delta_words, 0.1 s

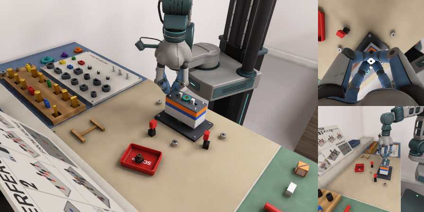R 50 411 651, 0 100 0, 75 0 66, 13, tips 0 -15 157, 16 0 157, 0 17 157, -16 0 157. Base. Camera 537, 2 60 80, 100 -3 0

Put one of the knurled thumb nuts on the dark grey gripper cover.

R down 1 tipaway 0 close 13t500506497i493500496m500491495r507500496 B500500500
